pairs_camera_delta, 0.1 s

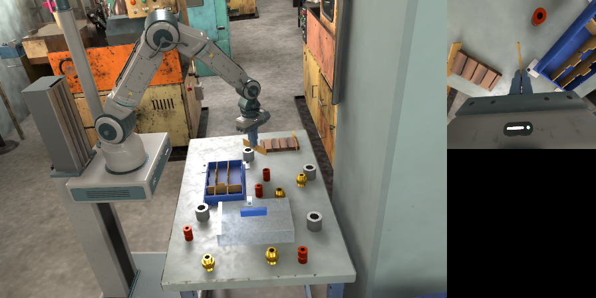R 113 -21 1366, 13 85 52, -76 42 -49, 2. Base. Camera 796, -11 -85 -52

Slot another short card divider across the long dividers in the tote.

position x=-27 y=+13 z=-22 rotation rx=-1.1 ry=-8.5 rz=-5.2 grip=-2 | base forward=+0 left=+0 turn_left=+0.0
